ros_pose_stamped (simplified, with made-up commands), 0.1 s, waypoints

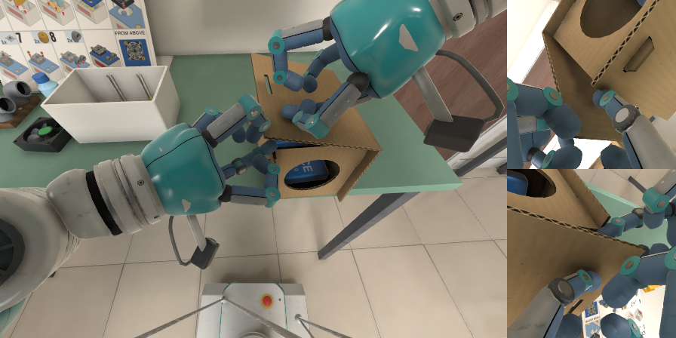R 333 -42 180, 14 60 -79, 18 77 62, 4, tips 0 1 122, 19 0 91, 0 19 91, -19 0 91. L 304 -16 159, 57 -81 -17, 2 22 -98, 18, tips 0 11 128, 19 0 91, 0 -20 91, -19 0 91. Base. Head 0 54. Camera 147 0 323, 58 0 -81, 0 -100 0
right_pose: {position: {x: 0.3329, y: -0.0418, z: 0.1802}, orientation: {x: 0.108, y: 0.939, z: 0.325, w: 0.037}}
right_gripper: {position: 0.0044}
right_thumb: {thumb_x: 0.0000, thumb_y: 0.0013, thumb_z: 0.1221}
right_index: {index_x: 0.0192, index_y: 0.0000, index_z: 0.0910}
right_middle: {middle_x: 0.0000, middle_y: 0.0191, middle_z: 0.0912}
right_ring: {ring_x: -0.0192, ring_y: 0.0000, ring_z: 0.0912}
left_pose: {position: {x: 0.3039, y: -0.0160, z: 0.1587}, orientation: {x: -0.178, y: 0.744, z: -0.599, w: 0.237}}
left_gripper: {position: 0.0176}
left_thumb: {thumb_x: 0.0000, thumb_y: 0.0114, thumb_z: 0.1282}
left_index: {index_x: 0.0192, index_y: 0.0000, index_z: 0.0911}
left_middle: {middle_x: 0.0000, middle_y: -0.0196, middle_z: 0.0912}
left_ring: {ring_x: -0.0193, ring_y: 0.0000, ring_z: 0.0906}
base: {forward: 0.0000, left: 0.0000, turn_left: 0.000}
head: {pan: 0.001, tilt: 0.949}

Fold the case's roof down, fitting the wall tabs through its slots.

right_pose: {position: {x: 0.3333, y: -0.0425, z: 0.1796}, orientation: {x: 0.108, y: 0.939, z: 0.325, w: 0.037}}
right_gripper: {position: 0.0062}
right_thumb: {thumb_x: 0.0000, thumb_y: -0.0017, thumb_z: 0.1241}
right_index: {index_x: 0.0198, index_y: 0.0000, index_z: 0.0909}
right_middle: {middle_x: 0.0000, middle_y: 0.0190, middle_z: 0.0912}
right_ring: {ring_x: -0.0193, ring_y: 0.0000, ring_z: 0.0911}
left_pose: {position: {x: 0.3042, y: -0.0030, z: 0.1525}, orientation: {x: -0.182, y: 0.750, z: -0.591, w: 0.236}}
left_gripper: {position: 0.0380}
left_thumb: {thumb_x: 0.0000, thumb_y: 0.0314, thumb_z: 0.1322}
left_index: {index_x: 0.0185, index_y: 0.0000, index_z: 0.0919}
left_middle: {middle_x: 0.0000, middle_y: -0.0187, middle_z: 0.0913}
left_ring: {ring_x: -0.0191, ring_y: 0.0000, ring_z: 0.0910}
base: {forward: -0.0003, left: 0.0000, turn_left: -0.001}
head: {pan: 0.003, tilt: 0.949}
